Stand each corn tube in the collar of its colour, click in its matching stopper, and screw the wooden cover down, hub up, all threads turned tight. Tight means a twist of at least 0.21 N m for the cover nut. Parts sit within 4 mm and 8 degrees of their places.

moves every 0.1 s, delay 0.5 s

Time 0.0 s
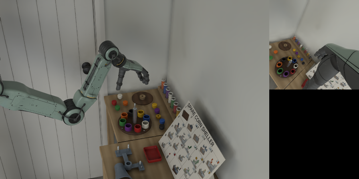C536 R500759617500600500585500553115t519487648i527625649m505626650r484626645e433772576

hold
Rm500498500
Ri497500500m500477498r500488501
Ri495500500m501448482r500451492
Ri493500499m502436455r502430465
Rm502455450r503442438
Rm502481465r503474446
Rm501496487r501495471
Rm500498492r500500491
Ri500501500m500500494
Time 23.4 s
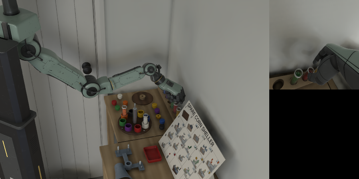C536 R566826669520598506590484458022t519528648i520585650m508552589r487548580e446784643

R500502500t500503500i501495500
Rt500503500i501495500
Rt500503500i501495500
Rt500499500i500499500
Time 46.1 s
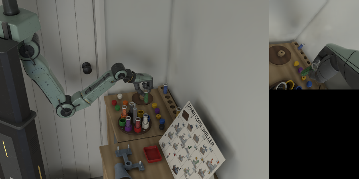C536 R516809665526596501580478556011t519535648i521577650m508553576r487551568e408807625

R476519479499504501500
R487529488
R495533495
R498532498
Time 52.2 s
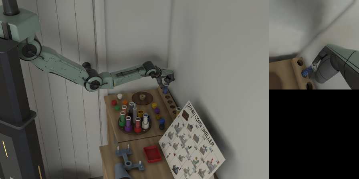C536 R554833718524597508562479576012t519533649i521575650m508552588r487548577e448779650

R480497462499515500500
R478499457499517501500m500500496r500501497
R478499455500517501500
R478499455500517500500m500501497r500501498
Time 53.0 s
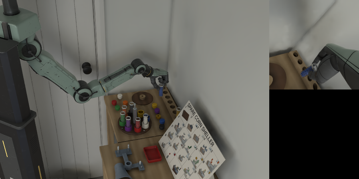C536 R542823693525597500582478553011t519534648i521575650m509552578r487550569e429796640

R478498455499518501500
R480500460499515501500
R485505470499512500500
R491507481499508500500
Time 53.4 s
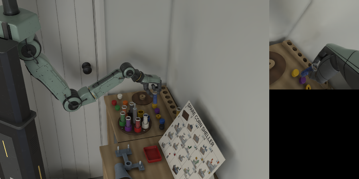C536 R533822676525597495592478533012t519534648i521575650m509554576r487551568e417803633

R496504492
hold
R500500500499500501500
hold
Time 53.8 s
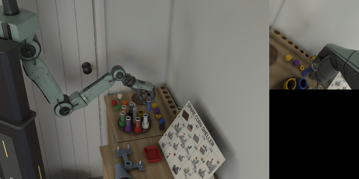C536 R524822658522597489597479510012t519534648i521575650m509554575r487552568e407807628

R500500501
hold
R500500500
R501504500
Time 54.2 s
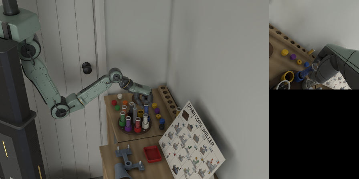C536 R522823654522597488598479505012t519534648i521575650m509554575r487552568e406807628

R501508500t502514497i502488497
R500511500t501505499i501495499
R500513500t500499500i500500499
R500515500i500500499
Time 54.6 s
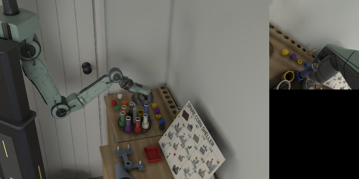C536 R522823654521597487598480505012t519534648i521575650m509554575r487552568e407807628

R499515500i500501500
R500510500t500499500
Rt500498500i499502500
Rt500493500i499508500m500499503r500499503
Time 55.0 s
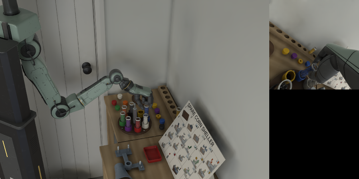C536 R523827654521597487598480505013t519533649i521576650m509554575r487552568e405807627

Rt500495500i499507500m500499506r500499506
R500498500t500498500m500499507r500499506
R500485500m499500507r500499506
R502471500m499501505r500498505
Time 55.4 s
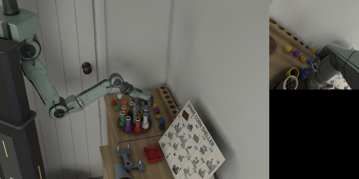C536 R523832654521597487598480505016t519532649i521578650m509554575r487552568e404808627

R512465500502503500500m500500503r500498505
R524467501504506501500m500500503
R536481501506509501500
R544497501508513502500m500500502
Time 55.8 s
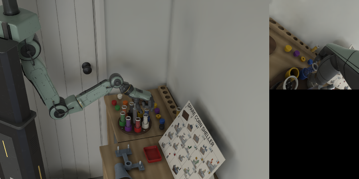C536 R523831654521597487598480505023t519527649i520585650m509553582r487550574e405807627

R548506501509514502500m500500502
R549509501509514501500
R547511501509513500500m500500502
R545511501508513500500
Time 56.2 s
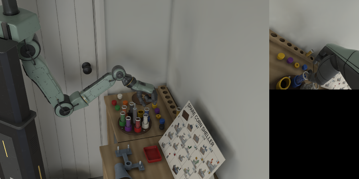C536 R533817655520598491598480496023t519527649i520585650m508553587r487548580e418803631

R540512501507511500500
R533514501506509500500
R522512501504506500500
R509506500502503499500
